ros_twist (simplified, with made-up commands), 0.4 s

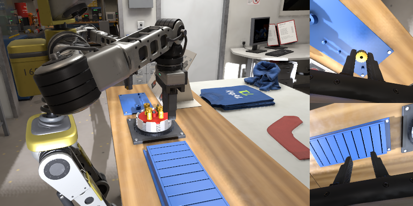R 261 -384 201, 1 0 -100, 19 98 0, 40. L 341 233 82, 0 1 -100, -28 96 0, 23. Base. Camera -13 -915 468, 37 85 -37, 91 -41 -2

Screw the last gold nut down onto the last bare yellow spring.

right_twist: {linear: {x: 0.000, y: 0.000, z: 0.000}, angular: {x: 0.00, y: 0.00, z: 0.00}}
right_gripper: {position: 0.040}
left_twist: {linear: {x: 0.014, y: -0.220, z: 0.052}, angular: {x: 0.01, y: 0.01, z: 0.70}}
left_gripper: {position: 0.000}
cmd_vel: {linear: {x: 0.000, y: 0.000}, angular: {z: 0.000}}
